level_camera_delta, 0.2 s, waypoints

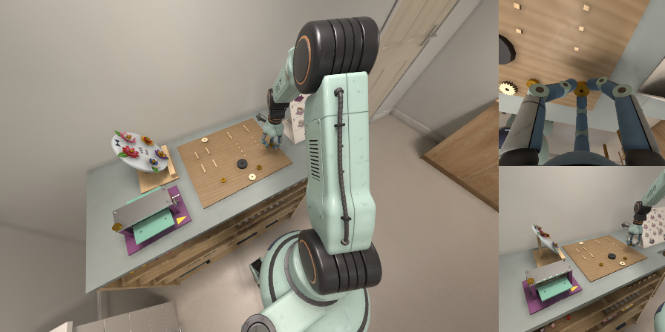R 107 615 557, 0 100 1, 96 0 28, 19, tips 0 -17 146, 15 8 146, -16 9 146. Base. Camera 691, 0 82 57, 100 0 0

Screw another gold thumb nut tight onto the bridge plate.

R475485484500473500485t500512494i483491490m517491490 B500500500
